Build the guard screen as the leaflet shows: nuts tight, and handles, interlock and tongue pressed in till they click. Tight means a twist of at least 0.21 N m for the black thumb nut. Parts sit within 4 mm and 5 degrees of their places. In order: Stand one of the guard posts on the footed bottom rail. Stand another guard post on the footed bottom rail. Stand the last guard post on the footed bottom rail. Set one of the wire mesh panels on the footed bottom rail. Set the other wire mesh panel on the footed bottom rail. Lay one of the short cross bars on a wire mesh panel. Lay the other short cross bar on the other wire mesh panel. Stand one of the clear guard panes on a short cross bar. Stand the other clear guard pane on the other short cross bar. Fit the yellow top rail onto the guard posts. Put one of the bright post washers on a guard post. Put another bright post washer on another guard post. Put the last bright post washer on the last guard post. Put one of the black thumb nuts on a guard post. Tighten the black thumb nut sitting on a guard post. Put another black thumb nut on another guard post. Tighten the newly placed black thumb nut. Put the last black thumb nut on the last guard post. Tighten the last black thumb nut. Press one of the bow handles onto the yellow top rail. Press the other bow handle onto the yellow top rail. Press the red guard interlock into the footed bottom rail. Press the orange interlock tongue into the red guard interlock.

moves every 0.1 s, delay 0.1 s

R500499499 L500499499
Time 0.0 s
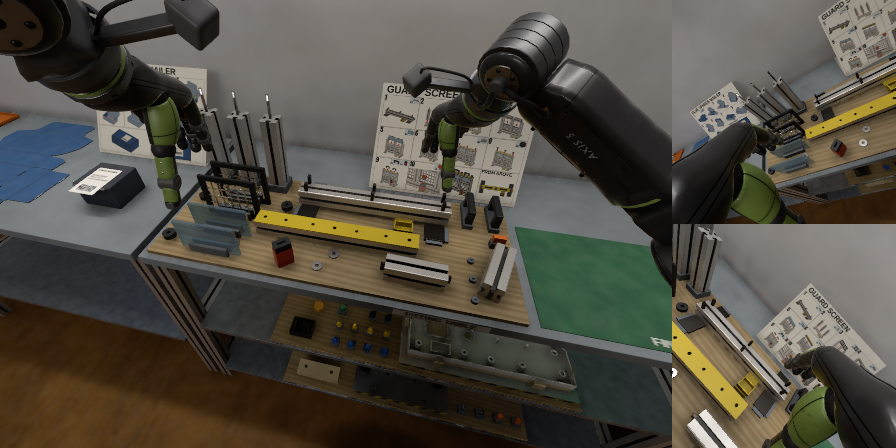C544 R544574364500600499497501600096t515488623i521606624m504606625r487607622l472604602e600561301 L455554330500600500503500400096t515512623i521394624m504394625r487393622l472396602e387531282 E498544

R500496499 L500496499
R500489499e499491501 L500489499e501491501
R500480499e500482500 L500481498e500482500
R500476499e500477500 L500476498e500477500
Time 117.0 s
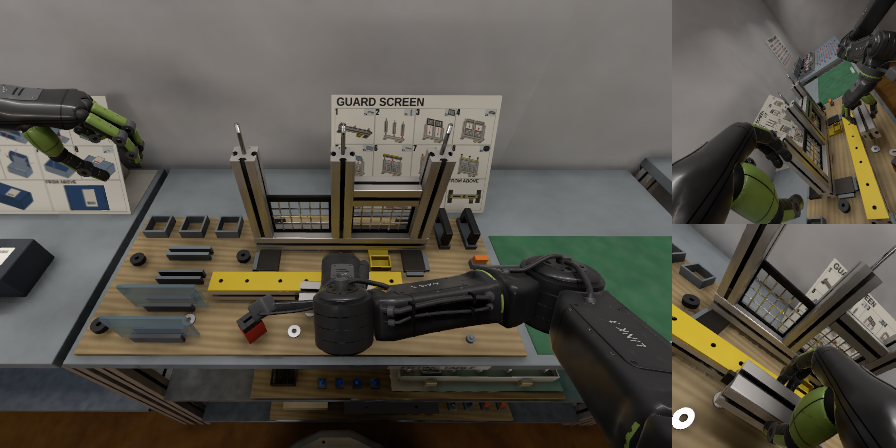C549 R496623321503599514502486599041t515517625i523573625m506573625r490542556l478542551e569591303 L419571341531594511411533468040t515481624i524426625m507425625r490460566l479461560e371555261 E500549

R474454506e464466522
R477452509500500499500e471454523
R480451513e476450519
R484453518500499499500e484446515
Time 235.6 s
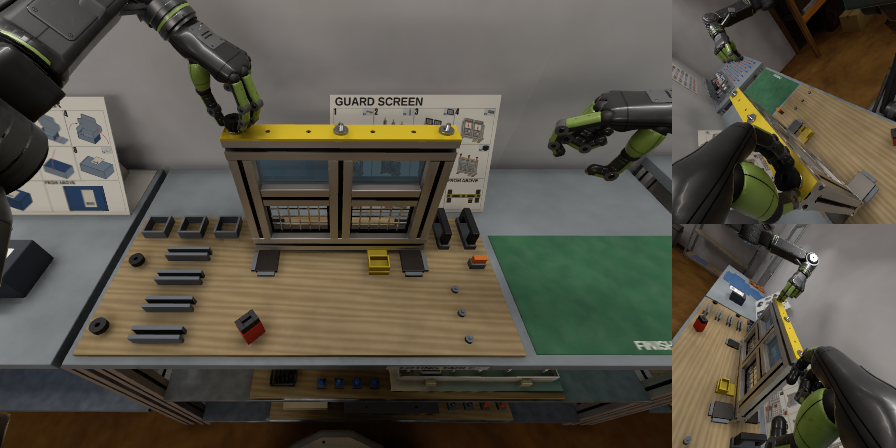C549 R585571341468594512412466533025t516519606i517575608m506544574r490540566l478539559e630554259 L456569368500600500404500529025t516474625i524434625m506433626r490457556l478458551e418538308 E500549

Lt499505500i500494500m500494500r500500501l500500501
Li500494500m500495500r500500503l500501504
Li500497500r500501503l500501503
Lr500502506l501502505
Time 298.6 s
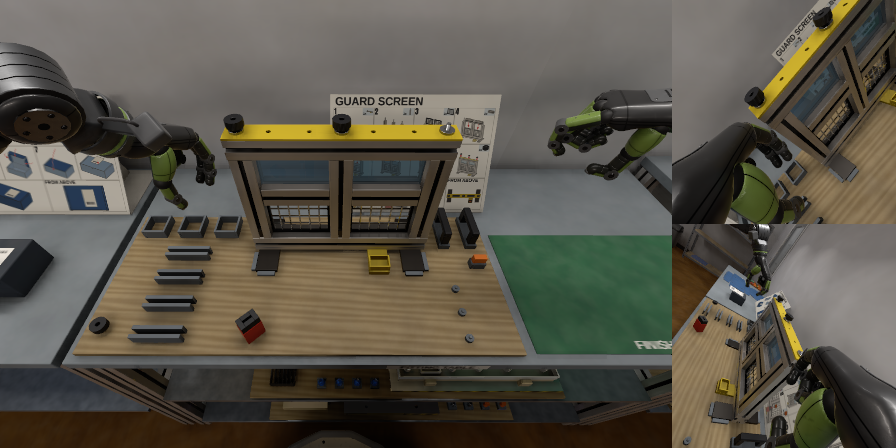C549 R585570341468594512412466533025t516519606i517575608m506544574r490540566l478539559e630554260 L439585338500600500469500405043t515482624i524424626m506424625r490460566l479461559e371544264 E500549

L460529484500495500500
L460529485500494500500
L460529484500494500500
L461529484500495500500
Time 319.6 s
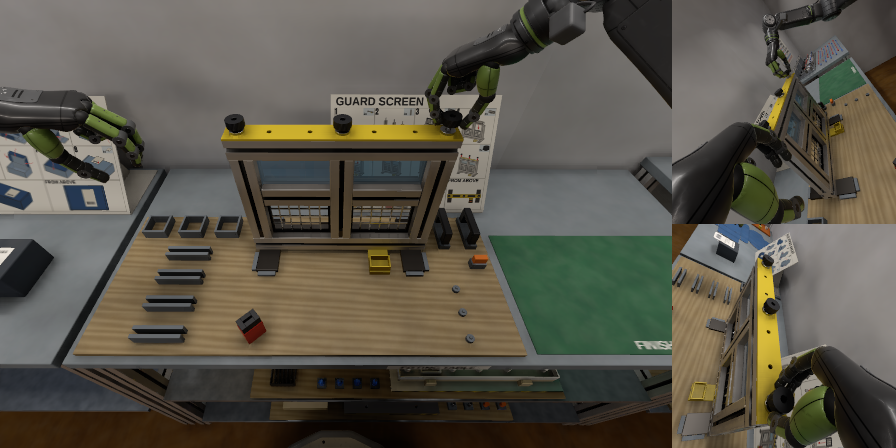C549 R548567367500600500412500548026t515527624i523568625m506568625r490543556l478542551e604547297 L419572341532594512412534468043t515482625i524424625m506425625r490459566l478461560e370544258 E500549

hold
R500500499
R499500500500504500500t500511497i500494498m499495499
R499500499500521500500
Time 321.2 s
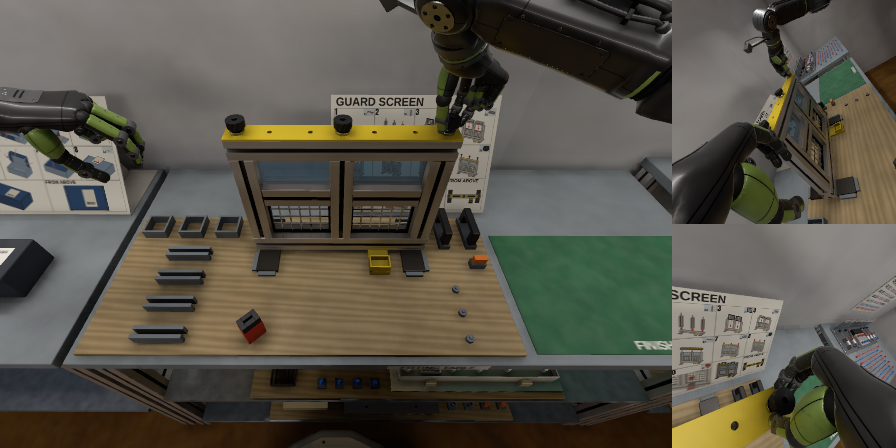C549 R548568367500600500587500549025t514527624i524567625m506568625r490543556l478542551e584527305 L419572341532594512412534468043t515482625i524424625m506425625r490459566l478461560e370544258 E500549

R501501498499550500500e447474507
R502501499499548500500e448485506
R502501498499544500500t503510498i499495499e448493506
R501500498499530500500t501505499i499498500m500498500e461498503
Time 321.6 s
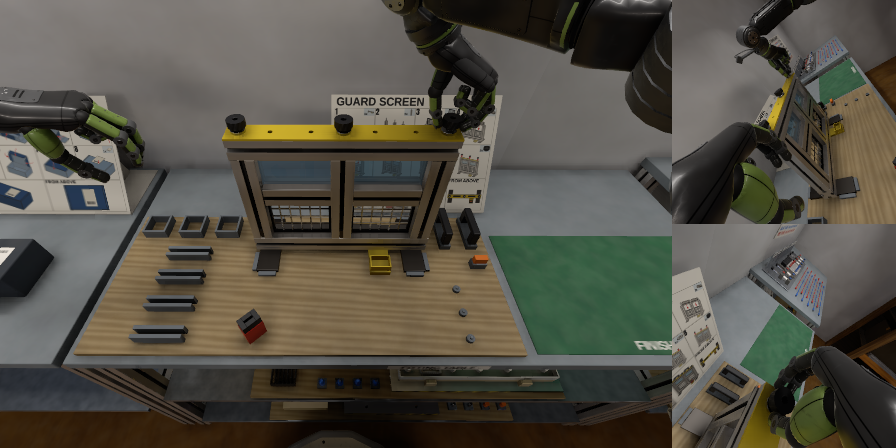C549 R548568368501600500599499488025t514527624i524567625m506568625r490543556l478542551e569520307 L419572341532594512412534468043t515482625i524424625m506425625r490459566l478461560e370544258 E500549

R501500498500513501500t499500500i500501500m500501500
Rt499498500i500503500m500503500
Rt500496500i500504500m500504500
hold
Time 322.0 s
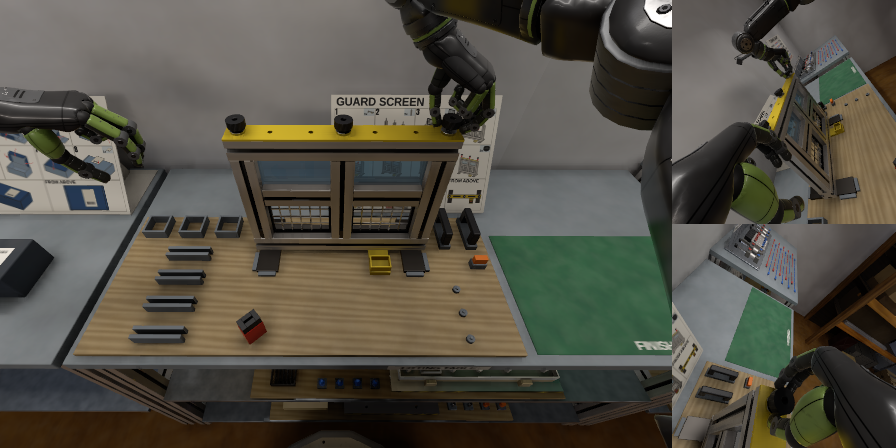C549 R548568367500600500595500469030t514525624i524569625m506570625r490543556l478542551e559519307 L419572341532594512412534468043t515482625i524424625m506425625r490459566l478461560e370544257 E500549

Ri501500500
Rt500499500i500499500r500499502l500499501
Rt500499500i500501500r500498504l500499504
R501499499500485500500l501498506
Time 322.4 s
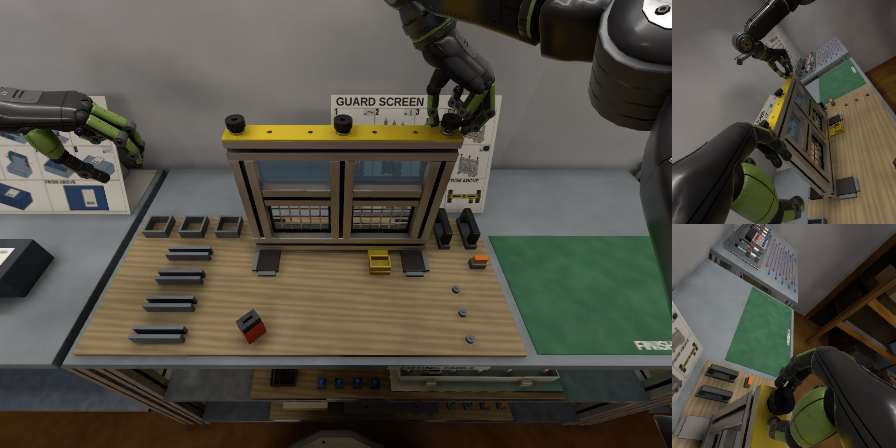C549 R548568367500600499595500470034t514522624i524570625m506572625r490542557l478541551e559519307 L419572341532594512412534468043t515482625i524424625m506425625r490459566l478461560e370544257 E500549

R502499499500464500500t501499500r500499506l500500504e525480487
R502498497500451501500l500500503
R502498497500447501500r500500504l500500502 L502498498500500501500
R501498498501445501500t500499500r500500502e545489479
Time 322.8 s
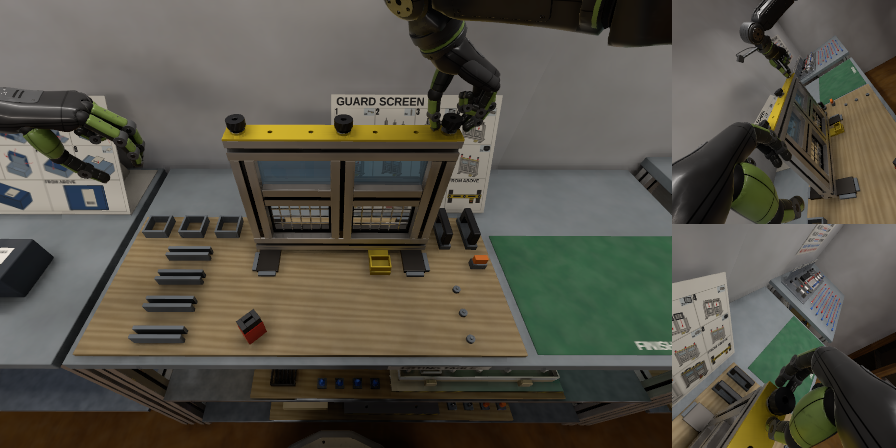C549 R548568367500600499597500524036t515522624i524572625m506572625r490541563l478540557e569512302 L419572341532594512412534468043t515482625i524424625m506425625r490459566l478461560e370544257 E500549

R501499499501445501500m501501500r500500502l501500501
R500499499500445500500l501500501
R500499499500444500500r500500502e547513481
R501499499500446501500l500499501
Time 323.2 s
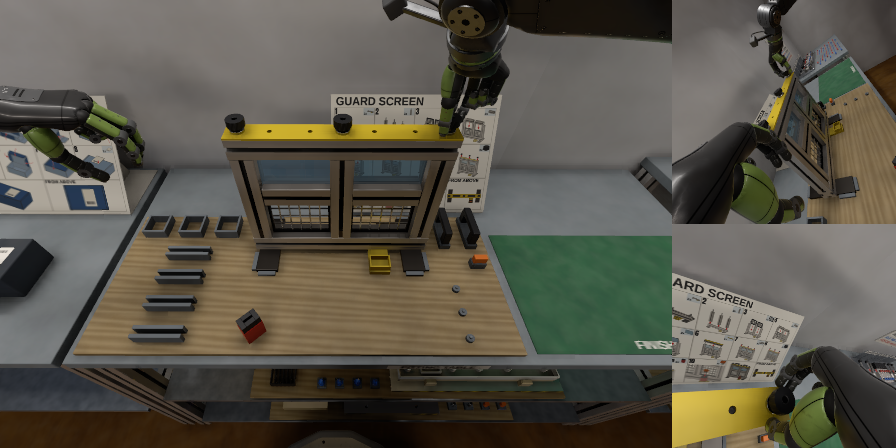C549 R548568367501600499548500588037t515521624i524572625m507573625r490541565l479540558e590511294 L419572341532594512412534468043t515482625i524424625m506425625r490459566l478461560e370544258 E500549

R502499498500449501500e536522486
R502500499500452501500
R502499500501454501500
R502499500500455501500
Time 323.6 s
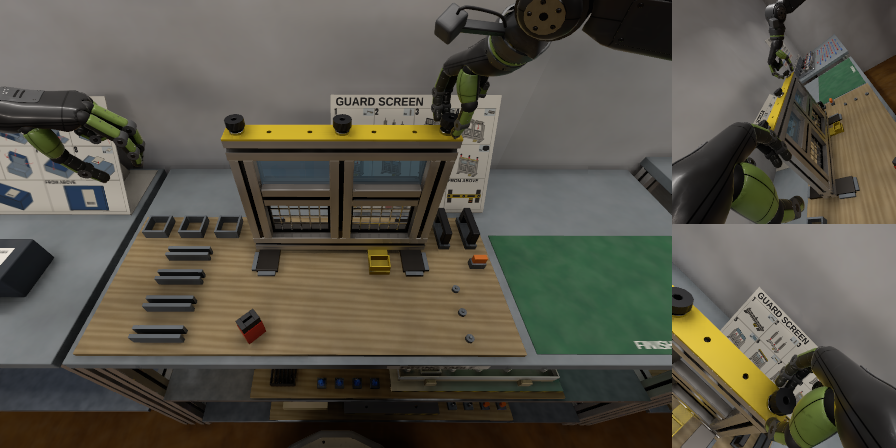C549 R548568367501600499475501597037t515521624i524572625m507573625r490541566l478539559e605519288 L419572341531594512412534468043t515482625i524424625m506425625r490459566l478461560e370544258 E500549

R501499500500455501500e505539513
R501499500500453501500e496545521
R503501499500451501500e486538524
R502500499500449500500
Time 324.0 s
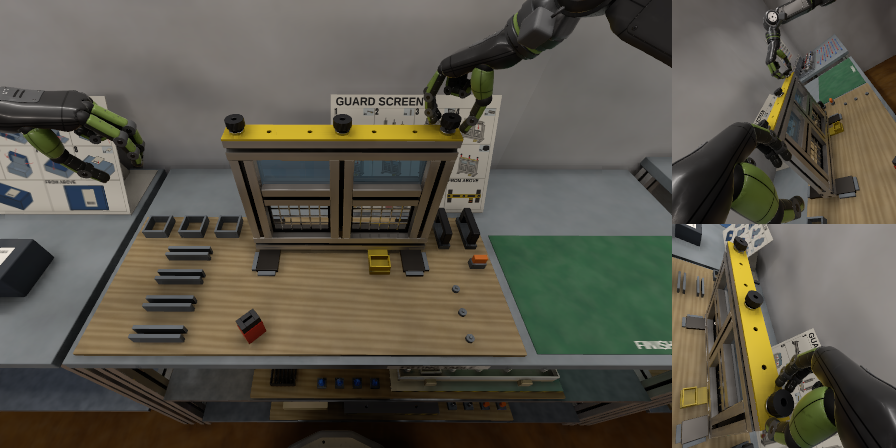C549 R548568367500600500419500558037t515521624i524572625m507573625r490541566l478539559e608535292 L419572341531594512412534468043t515482625i524424625m506425625r490459566l478461560e370544258 E500549

R501500499500449500500t500509500i499492500m500490500
R499499499500452500500t500503500i499500500m500498499r500500499 L500499498
R499500499500456500500i500499500m500498499
R500499498500469499500t499500500m500499500
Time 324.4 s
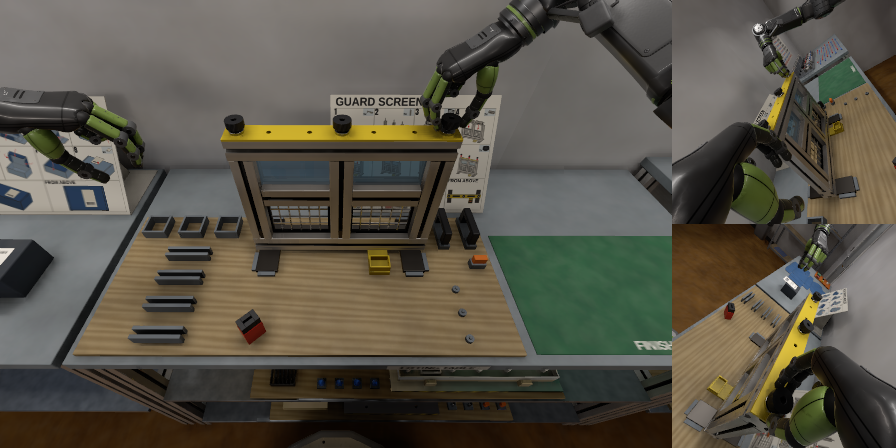C549 R548568367499600500401499490029t515525624i523570625m507569625r490541566l478539559e593540303 L419572341531594512412534468043t515482625i524424625m506425625r490459566l478461560e369544258 E500549

R500499497500486499500t500506499i500496500m499495500
Rt501512498i499494500m499493499r500500497l501500497
R502499498t501514497i499494499m500494498
Rm500495498r500500497
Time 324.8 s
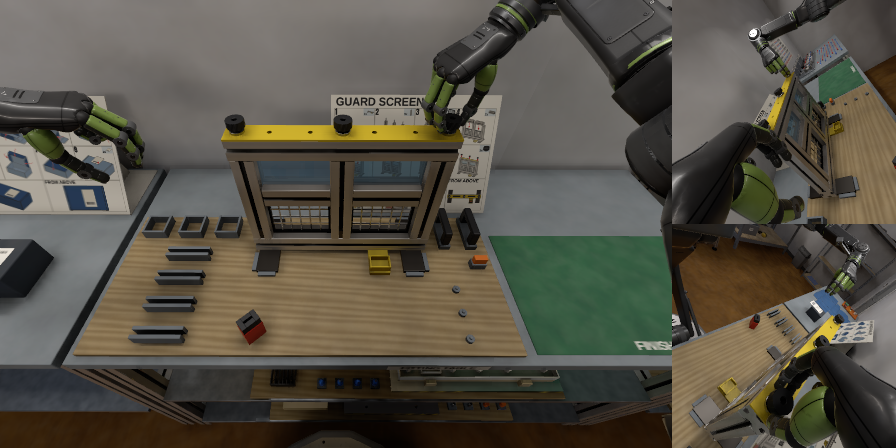C549 R548568367499600500405499470025t515526624i523567625m506566625r490541563l479539557e583539308 L419572341531594512412534468043t515482625i524424625m506425625r490459566l478461560e369544257 E500549

Rt502513497i500494498m500493498r500500497l501501498
R501499498500501500500l501501498
R501499498500513500500r500500497l500501498
R501499498500530500500e538504483
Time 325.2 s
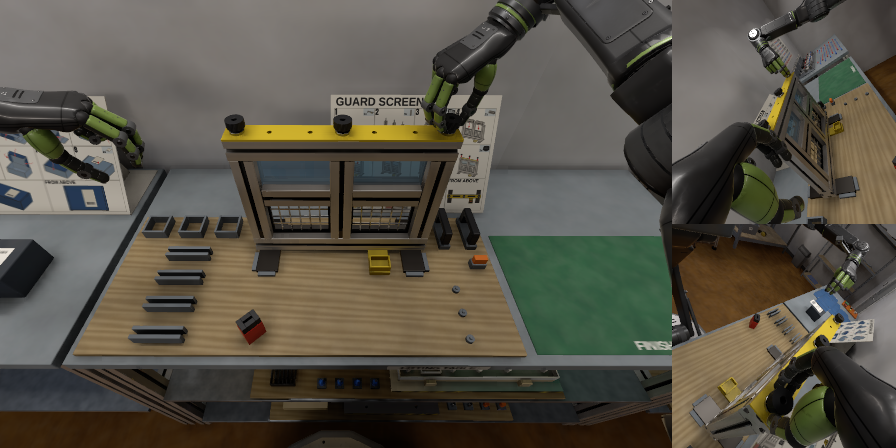C549 R548568367500600499403500477025t515526624i524566625m506565625r490541560l479540554e586540307 L419572341532594512412534468043t515482625i524424625m506425625r490459566l478461560e370544257 E500549

R502498497500541500500r500501497l500500498
R502498497500548500500
R501499498500551500500i499495499r500501498l500501498e537496472
R500499498501550501500
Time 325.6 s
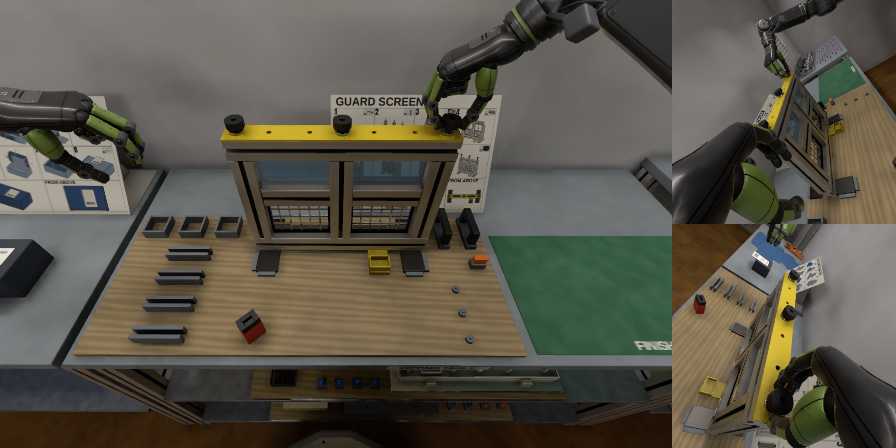C549 R548568367501600499410501543025t514526624i524566625m506565625r490541558l479540552e604539296 L419572341532594512412534468043t515482625i524424625m506425625r490459566l478461560e369544257 E500549

R500498498501548501500r499501498l500501499
R500499498500547500500
R500499499500547500500e500481494
R499499499500548500500
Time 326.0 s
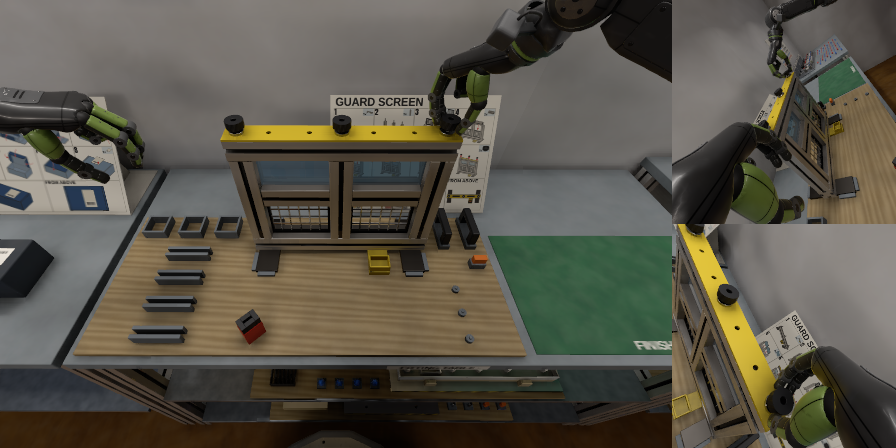C549 R548568367500600499459501591025t514526624i524566625m506565625r490542556l478541551e609533290 L419572341531594512412534468043t515482625i524424625m506425625r490459566l478461560e369544258 E500549

R499499499500550499500
R499499499500552499500
R500499499500555499500e465479519
R500499499500556499500
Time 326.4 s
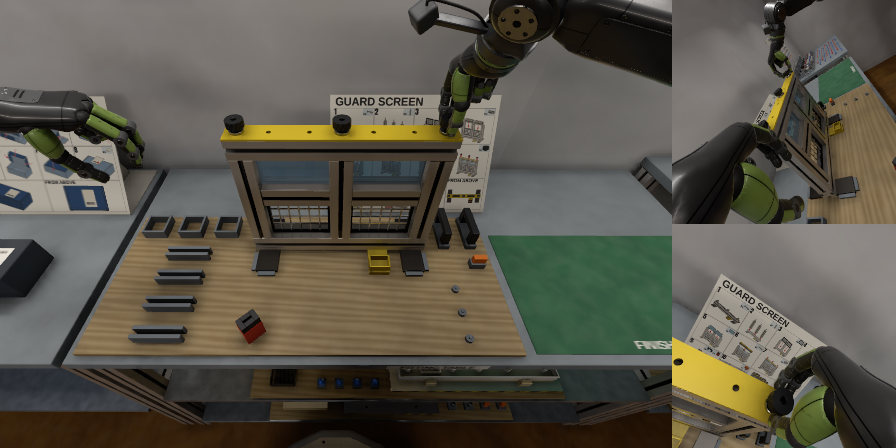C549 R548568367499600499524501597025t514526624i524566625m506565625r490542556l478541551e603528293 L419572341531594512412534468043t515482625i524424625m506425625r490459566l478461560e369544258 E500549

R500499500500556499500
R500500499499557499500e448490523
R500500499499557499500e442483517
R500500499499555499500e439483513
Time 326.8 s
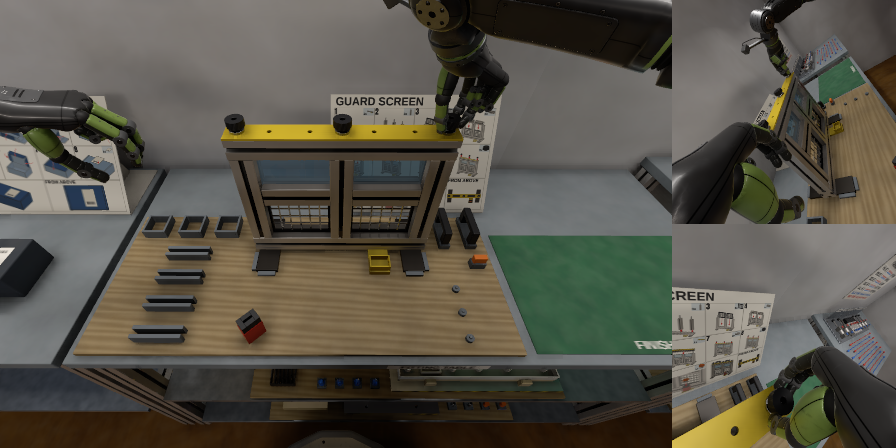C549 R548568367499600500588501547025t514526624i524566625m506565625r490542556l478541551e586521302 L419572341531594512412534468043t515482625i524424625m506425625r490459566l478461560e370544258 E500549

R500499499499550499500t504513497i499495499r500501500
R501500499499546499500e451507512
R501500500500534499500t502506499i499497500m500496499e459504507
R500499500500517499500t499500500i500499500m500500501r500499500
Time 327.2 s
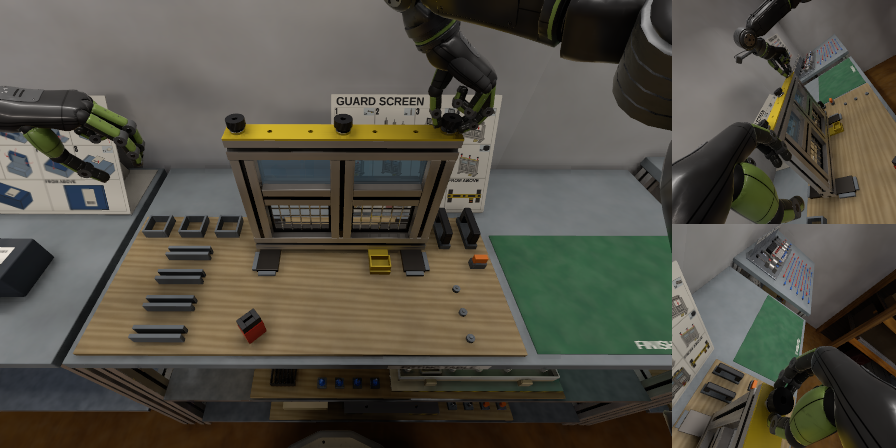C549 R548568367500600499597500478025t515526624i524567625m506565625r490543556l478541551e564518307 L419572341531594512412534468043t515482625i524424625m506425625r490459566l478461560e370544258 E500549

R501499499500505500500t499498500i500502500m500502500
Rt499496500i500504500m500504500
Rt500496500i500505500m500504500
Ri500502500m500503500
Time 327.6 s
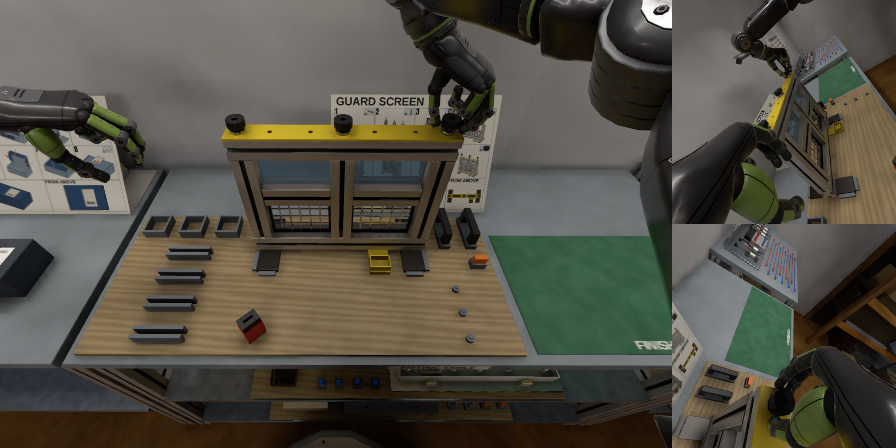C549 R548568367500600500595500469031t514523624i524570625m506569626r490542556l478541551e559519307 L419572341531594512412534468043t515482625i524424625m506425625r490459566l478461560e370544258 E500549

Rt501498500i500501500m500503500r500499502l500499503
Ri500501500r500499506
Rr500499505l501497504
R501499498l501499505
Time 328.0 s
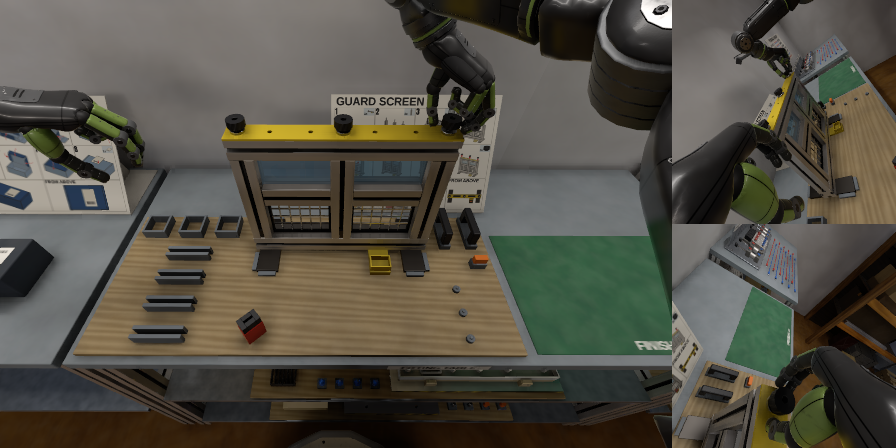C549 R548568367500600500595500469036t515521624i524572625m506572626r490541560l478540554e559519307 L419572341532594512412534468043t515482625i524424625m506425625r490459566l478461560e370544258 E500549

R501499498500488500500r500500502
R501499498500468500500r500500502e523482489
R502499498500454501500r500500502l500500502
R502499498500448501500r500500502e541481481
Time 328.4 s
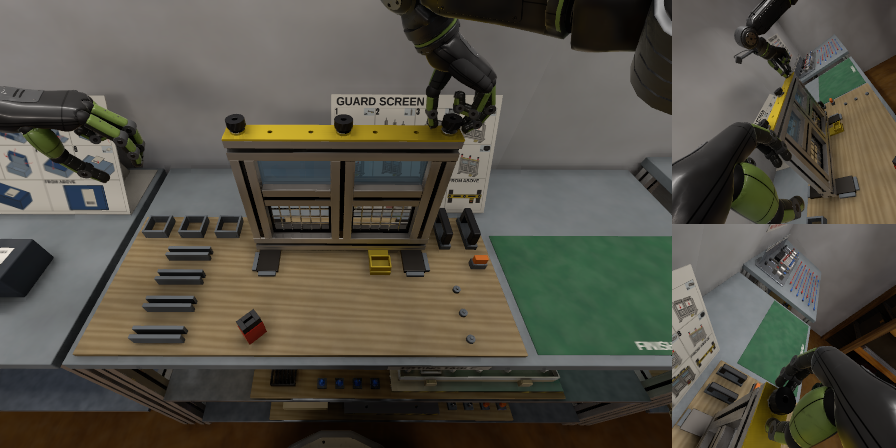C549 R548568367500600499600500500037t515521624i524573625m506572626r490540563l479539558e564515305 L419572341532594512412534468043t515482625i524424625m506425625r490459566l478461560e370544257 E500549

R502499498500445501500r500500502
R501498498500444500500r500500502
R501499498501445501500e548503479
R501499499501445501500
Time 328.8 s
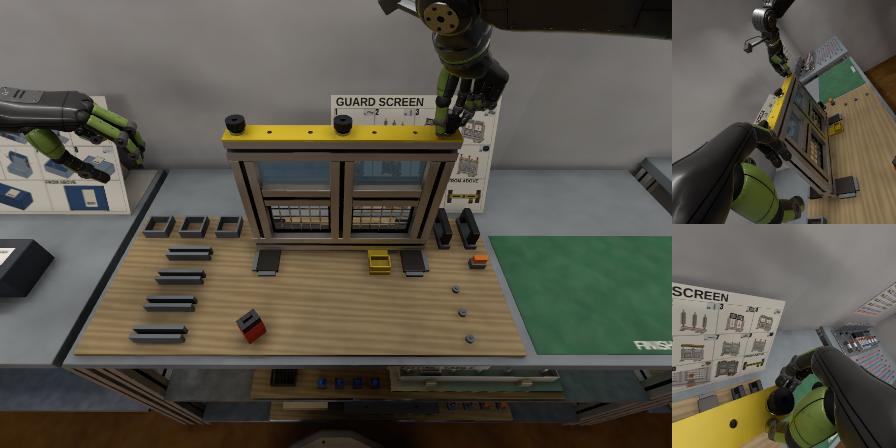C549 R548568367500600499560501580037t515521624i524573625m506572626r490540566l478539560e589510294 L419572341532594512412534468043t515482625i524424625m506425625r490459566l478461560e370544258 E500549

R501499499500446501500
R501499499500448501500e536522486
R502499499500451501500
R502499499501454501500
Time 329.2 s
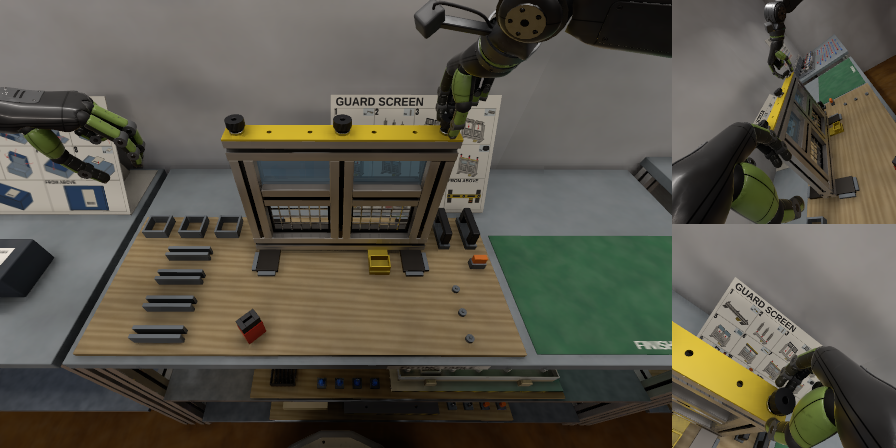C549 R548568367501600499486501599037t515521624i524573625m506572626r490540566l478539560e604519288 L419572341532594512412534468043t515482625i524424625m506425625r490459566l478461560e369544258 E500549

R501499500501455501500
R501499500500455501500e507537511
R501499500500453500500e498543519
R503501500500451500500e486541526
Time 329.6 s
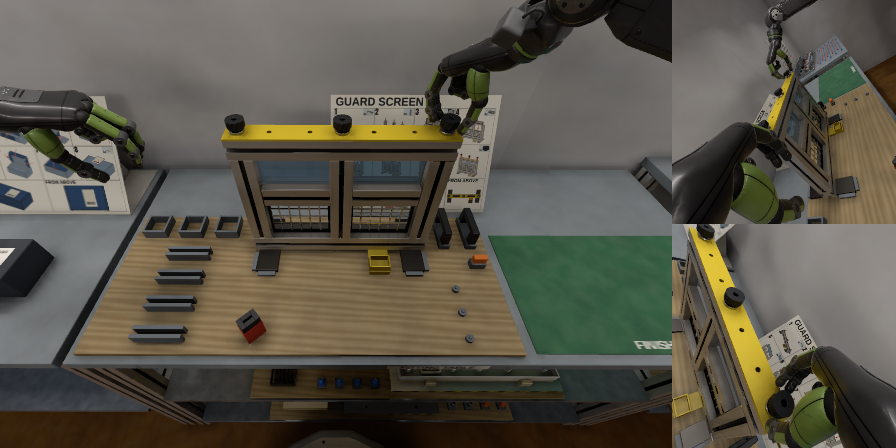C549 R548568367501600500427501568037t515521624i524573625m506572626r490540566l478539560e608533291 L419572341531594512412534468043t515482625i524424625m506425625r490459566l478461560e370544258 E500549

R502501499500449500500
R501500499500449500500t500507500i500493500m500494500
R500499499500451500500t500511500i500490500
R500499499500455500500t500505500i500495500m500494500
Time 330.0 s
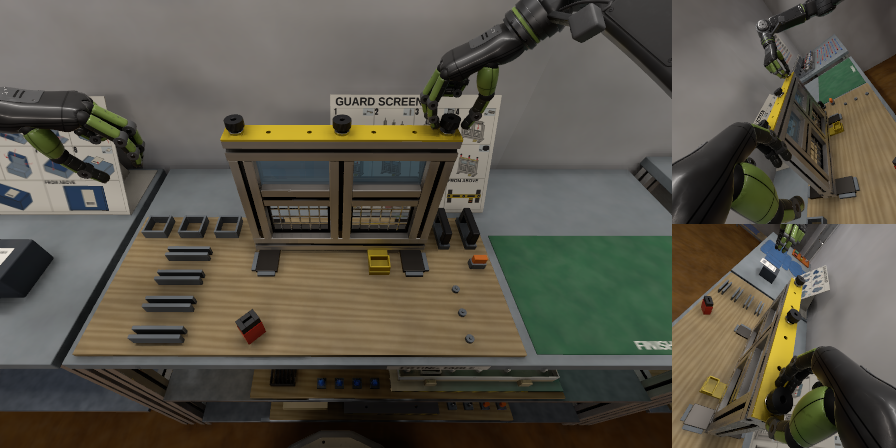C549 R548568367500600500400500501027t515526625i524568626m506568626r490540566l478539560e594540303 L419572341531594512412534468043t515482625i524424625m506425625r490459566l478461560e369544258 E500549

R500499498500466500500t501500500
R500499498500483499500t500505499i499496499m500497499r500500499
R501499498t500512497i499495498m500497498r500500497l501500497
Rt499516496i499494498m500496498
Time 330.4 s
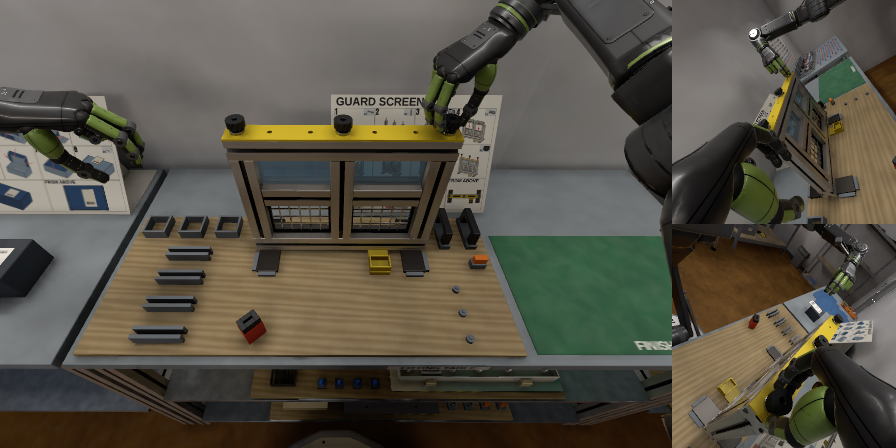C549 R548568367500600500405500470026t516525625i524566625m506566625r490540565l479539559e583539308 L419572341532594512412534468043t515482625i523424625m506425625r490459566l478461560e370544257 E500549

Rr500500497
R501499498500510500500t500512497r500500497l501500497
R500499498500527500500t500509498i499494499e534503486
R501498498500539500500r500500497
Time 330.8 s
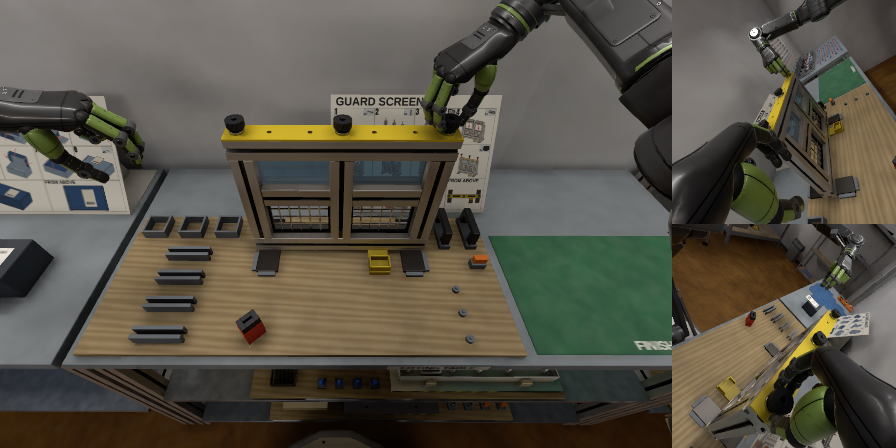C549 R548568367500600499401500488025t514526624i524566625m506566625r490540561l479539555e590540305 L419572341532594512412534468043t515482625i524424625m506425625r490459566l478461560e370544257 E500549

R501498498500546500500t502510498i499495499r500500497l500500498
R501499498500551500500t502511498l500500498e539496471
R501499498501551501500t503513497i499494499m500495499r500501498l500501498
R500498498501548501500t503514496m500494498r500501498
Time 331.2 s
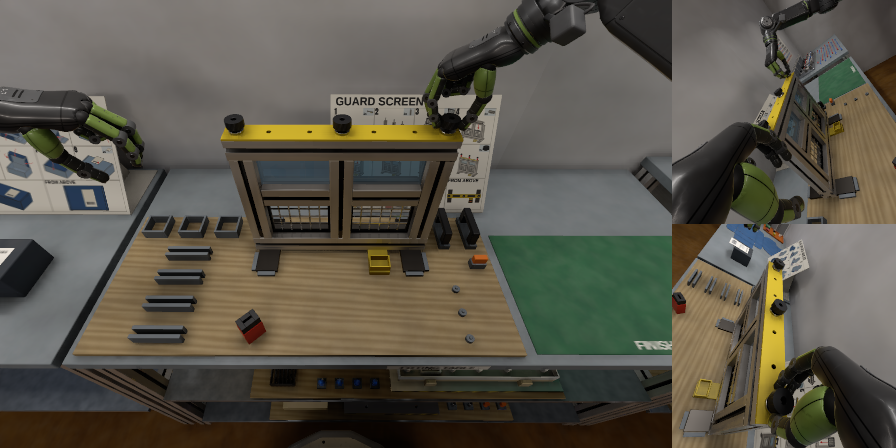C549 R548568367501600499417501556025t513527624i524566625m506566625r490540558l479540553e606538294 L419572341532594512412534468043t515482625i523424625m506425625r490459566l478461560e369544258 E500549

R500499499500547500500l500501499
R500499499500547500500i499493498r499501499l500501499
R500499499500547500500t504513497e494480499
R500499499500549499500
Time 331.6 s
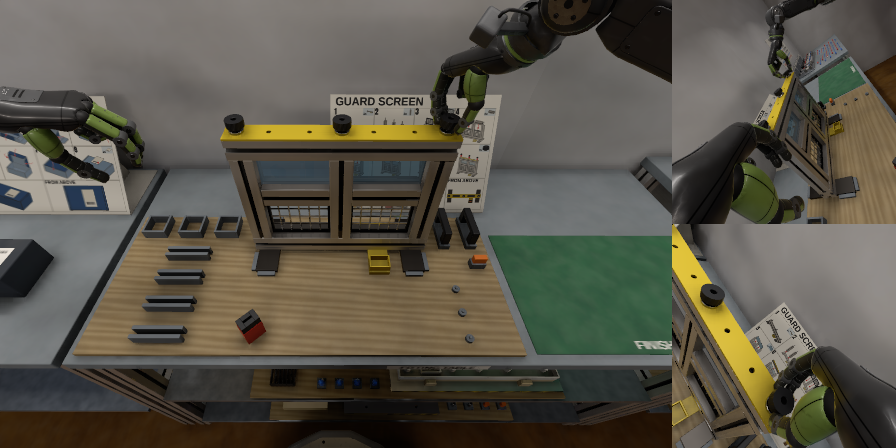C549 R548568367499600499473501596024t513527624i524566626m507566625r490541557l479541551e608532290 L419572341531594512412534468043t515482625i524424625m506425625r490459566l478461560e369544258 E500549

R500499499500552499500r500502499l500501499
R500499499500555499500
R500499500500556499500e458481523
R500499500499556499500
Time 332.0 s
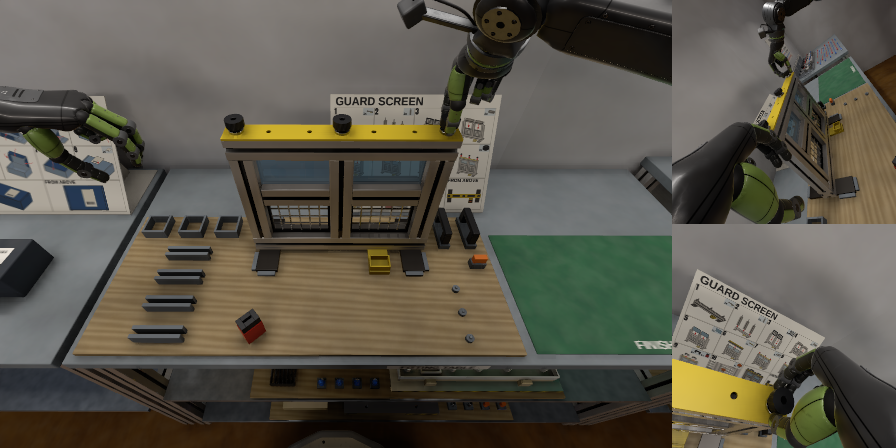C549 R548568367499600500549501587024t513527624i524566625m507566625r490543556l478542551e596524297 L419572341531594512412534468043t515482625i524424625m506425625r490459566l478461560e369544258 E500549

R501499499499557499500e450490523
R500500499499557498500e442485519
R501500499499556498500t505514497e439482513
R501499499499552499500e445494512
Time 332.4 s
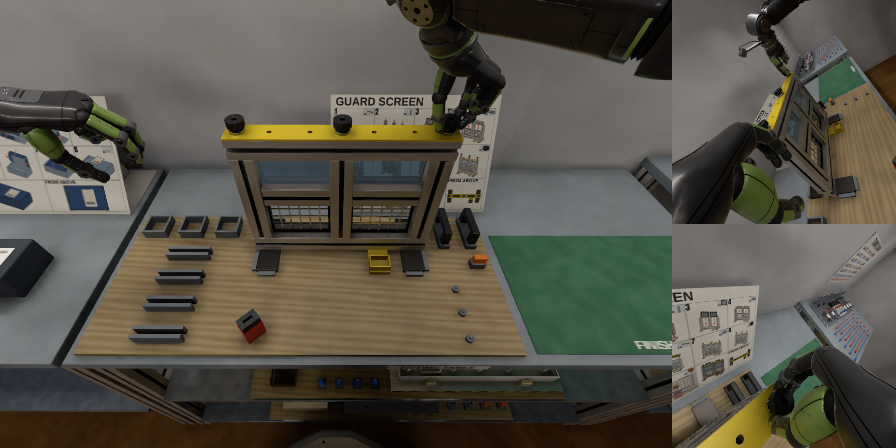C549 R548568367500600500595500532024t514527624i524566625m507566625r490543556l478542551e581520303 L419572341531594512412534468043t515482625i524424625m506425625r490459566l478461560e370544258 E500549

R501499499499547499500e451507513
R501500499499537499500t502508498i499496499m500496499e457506508
R501499499500520500500t500501500i500499500m500499500
Rt499498500i500502500m500502500
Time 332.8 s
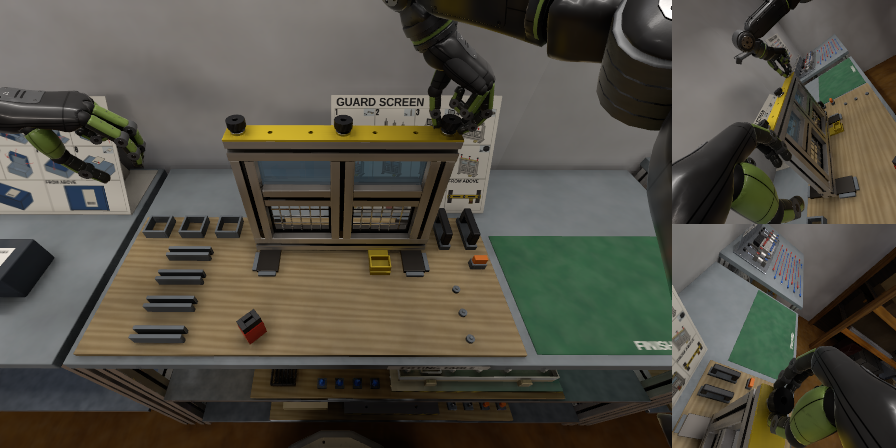C549 R548568367500600500596500470025t514526624i524567626m507567625r490543556l478542551e560519307 L419572341532594512412534468043t515482625i524424625m506425625r490459566l478461560e370544258 E500549

Rt500496500i500503500m500504500
Rt501494500i500506500m500506500r500499501l500499501
Rm500505500r500500503
Rt501498500r500499504l501498505
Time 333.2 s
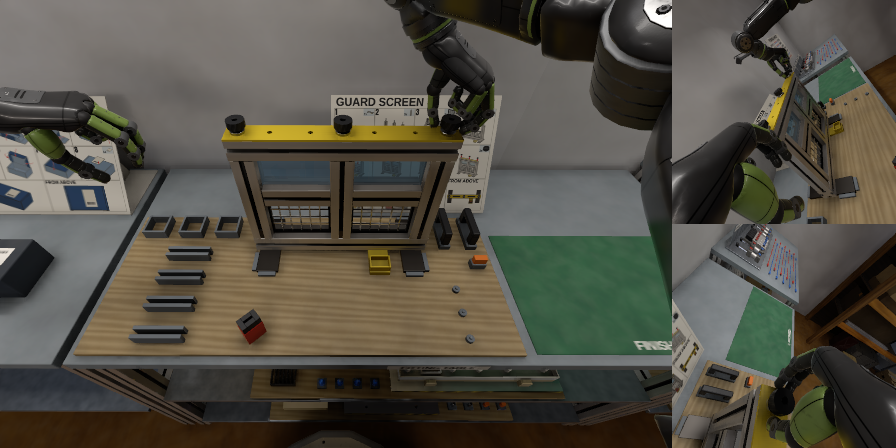C549 R548568367500600500595500470035t514521624i524571626m507572626r490542556l478541551e559519307 L419572341531594512412534468043t515482625i524424625m506425625r490459566l478461560e370544258 E500549

Rr500497504l501499504
R501499498500492500500r500498506l501499506
R502499498500473500500
R502499498500457500500m500499500l500499504e532478483
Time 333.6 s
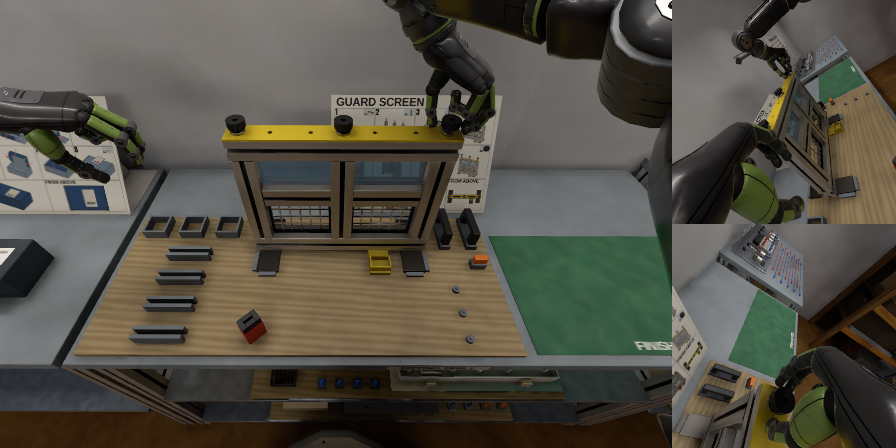C549 R548568367500600499599500487038t515520624i524573626m507573625r490540564l479539558e564516305 L419572341532594512412534468043t515482625i523424625m506425625r490459566l478461560e370544257 E500549

R502498498500448501500r500500502l500500502
R502498498500445501500l500500501
R501498498501445501500e547494479
R500499498501445500500
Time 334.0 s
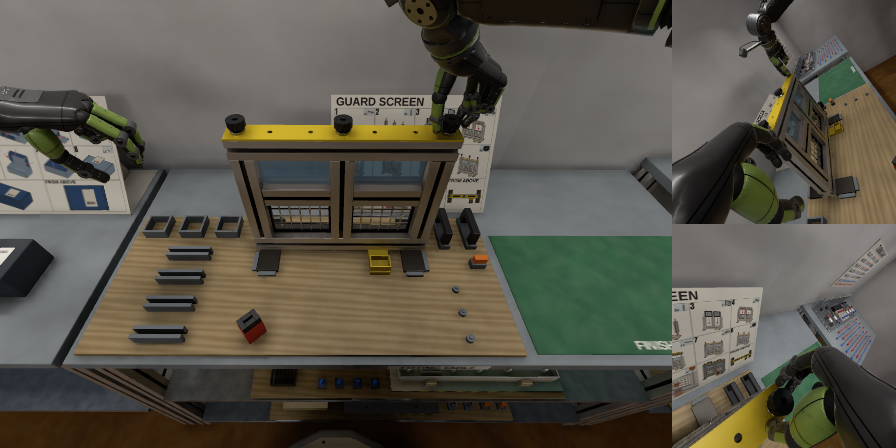C549 R548568367500600499584501554037t515520624i524573626m507573625r490540566l479539560e577510299 L419572341532594512412534468043t515482625i524424625m506425625r490459566l478461560e370544258 E500549

R500499499500445500500e547509480
R501499499500445501500
R502499499500448501500
R502500499500451501500e530523489
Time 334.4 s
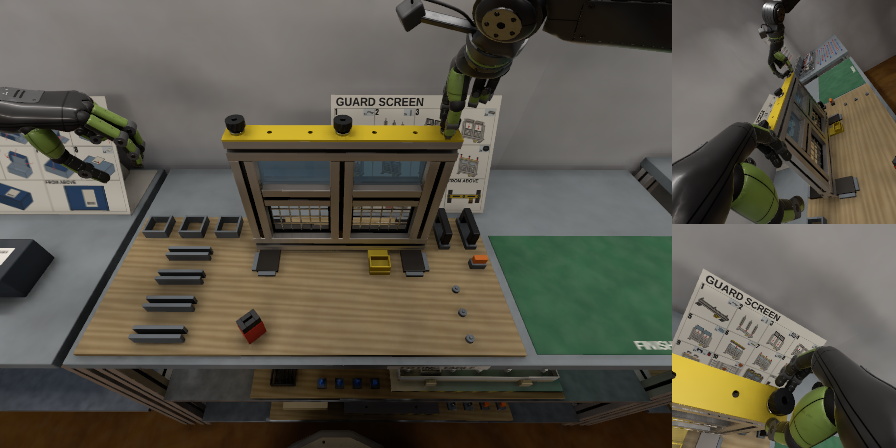C549 R548568367501600499508501600037t515520624i524573626m507573625r490540566l479539560e601516289 L419572341532594512412534468043t515482625i524424625m506425625r490459566l478461560e370544258 E500549

R501499499500453501500
R501499500501455501500
R501499500500455501500e509536509
R502499500500453501500e500545519
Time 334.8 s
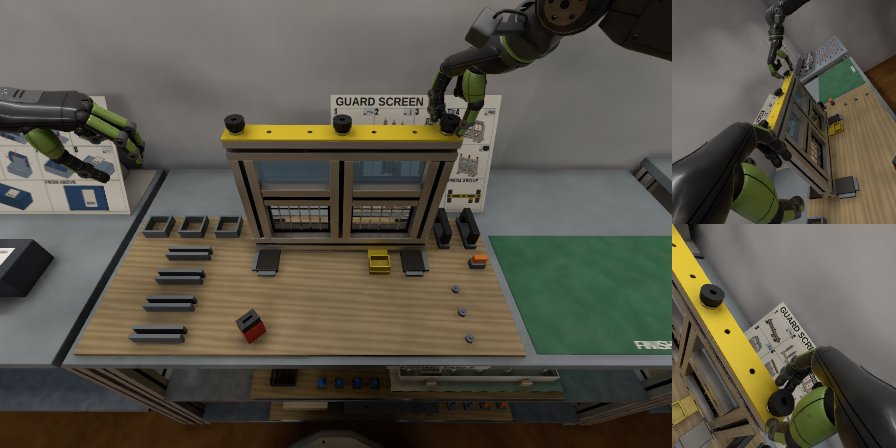C549 R548568367501600500450501587037t515520624i524573626m507572625r490540566l479539560e608523288 L419572341532594512412534468043t515482625i524424625m506425625r490459566l478461560e370544258 E500549

R503500500500452501500e490542523
R502501499500450500500
R500500499500448500500t500505500i500494500m500495500
R500499499500450500500t500511500
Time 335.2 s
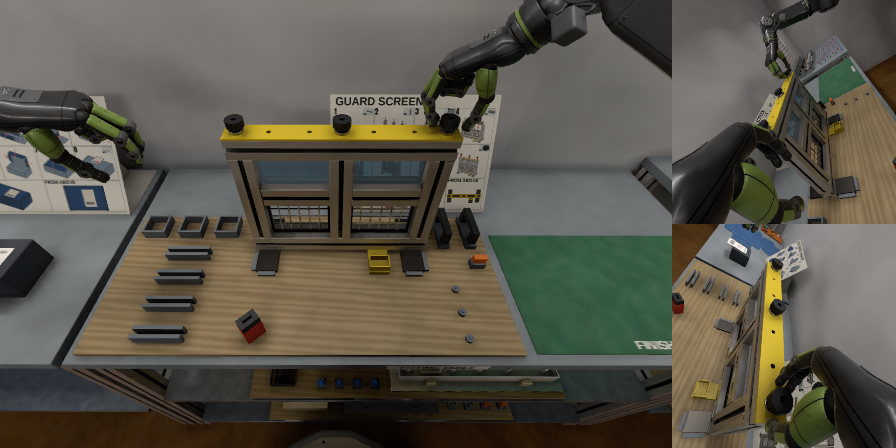C549 R548568367500600499405500531037t515521624i524573626m507572625r490540566l479539560e604539296 L419572341531594512412534468043t515482625i524424625m506425625r490459566l478461560e369544258 E500549

R500499499500454500500t500507500i499494500m500495500
R500499498500463500500t500504500i499496500m500495500
R500499498500480499500t500499500i500498500m500495500
Rt500507498i500496499m500499499
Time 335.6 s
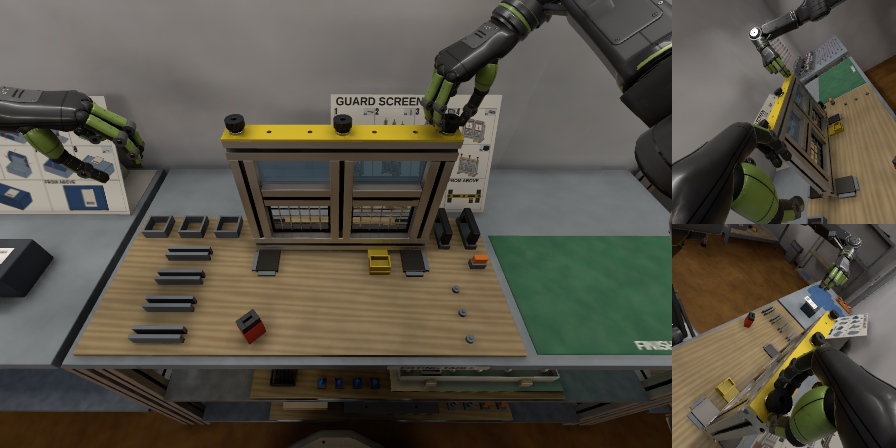C549 R548568367499600499404499471027t516525625i524568626m507566626r490540566l479539560e583539308 L419572341532594512412534468043t515482625i524424625m506425625r490459566l478461560e370544257 E500549

Rt500513496i500495498m500498498r500500498l500500498
Rt500517496i499493498m500497498r500500497l501500497
R501499498500500500500t500515496m500495498
R500499498500501500500r500500497l501501497
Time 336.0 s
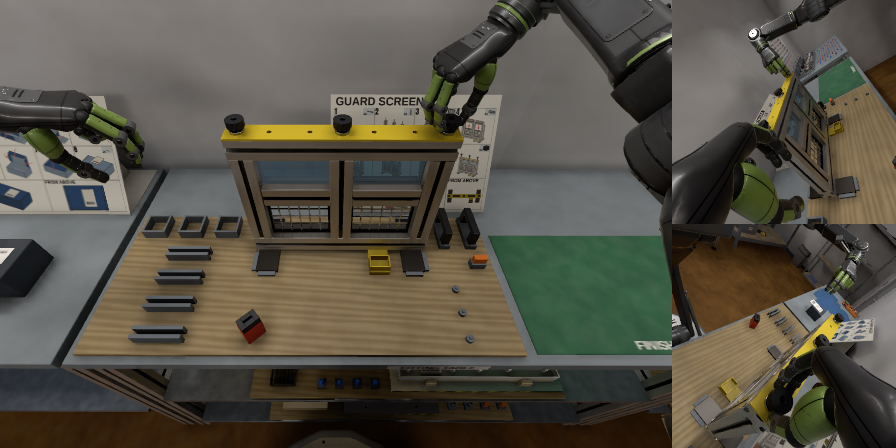C549 R548568367500600499404500470024t515527624i524568626m507566625r490540563l479539557e582538308 L419572341531594512412534468043t515482625i524424625m506425625r490459566l478461560e369544257 E500549

R500499498501514500500r500500497
R501499498501531500500l500500498e541504482
R501499497500542500500r500500497l500500498
R501498497500548500500
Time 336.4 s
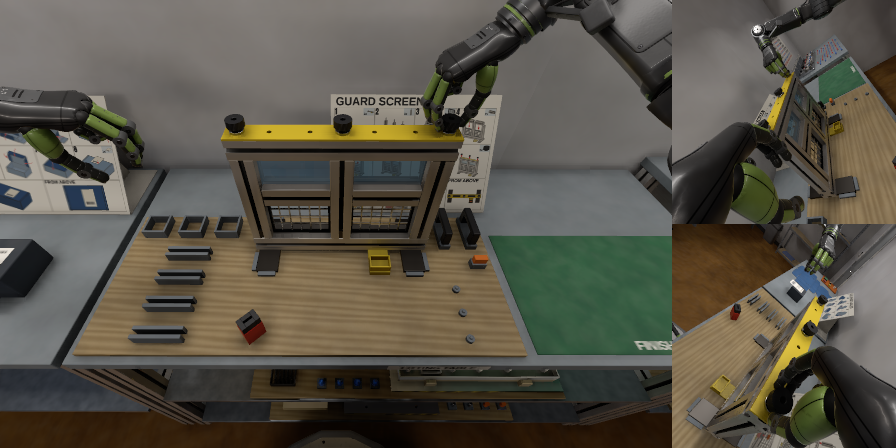C549 R548568367501600500400501500024t514527624i524567626m507566625r490540560l479540555e592540304 L419572341532594512412534468043t515482625i524424625m506425625r490459566l478461560e370544257 E500549

R501498498500551501500t503514497r500501497l500501498
R500499499501550501500e527490476
R500499499501548500500
R500499498500547500500t504514496r500501499l500501498
